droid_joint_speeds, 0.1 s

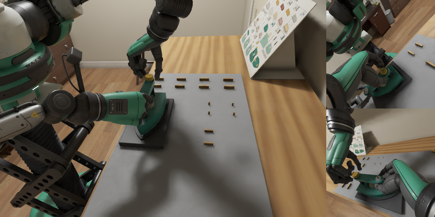R joints 95 72 -100 134 42 -24 109, 447 -46 121, 0 82 -58, 100 0 1, 13, tips 15 27 124, 15 64 125, 7 45 63, -10 43 56, -22 42 51. L joints 117 14 -109 73 135 -111 -139, 446 59 145, 1 0 -100, 96 -28 1, 35, tips 14 -21 124, 24 -71 125, 6 -71 125, -10 -40 66, -22 -40 59. Torso joints 231. Base. Camera 615 -492 442, -19 78 -60, 98 18 -9

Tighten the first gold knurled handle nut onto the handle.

[0.09, 0.01, -0.02, 0.03, 0.06, -0.03, -0.01, 1.00, 0.000, 0.000, 0.000, 0.000, 0.000, 0.000, 0.000, 0.000, 0.000, 0.000, 0.000, 0.000, 0.000, 0.000, 0.000, 0.18, 0.61, -0.12, 0.41, 0.57, 0.97, 1.60, 0.65, 0.000, 0.000, 0.000, 0.000, 0.000, 0.000, 0.000, 0.000, 0.000, 0.000, 0.000, 0.000, 0.000, 0.000, 0.000, -0.015, 0.000, 0.000, 0.00]
